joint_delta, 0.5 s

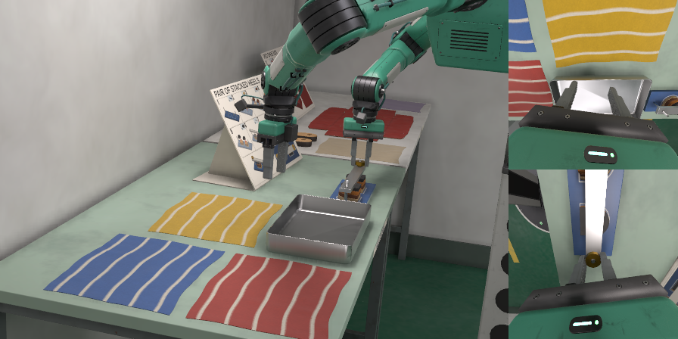R joints 48 41 -99 119 -137 77 -21, 338 -139 80, 0 0 -100, 95 32 0, 27. L joints 64 66 -100 118 -117 66 -126, 421 334 149, 0 0 -100, -8 -100 0, 61. Torso joints 842. Base. Camera -164 1933 614, 36 -90 -26, -92 -38 6

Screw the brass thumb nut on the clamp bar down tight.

R393507624499471554938485 L500499500500500501501500 B500500500
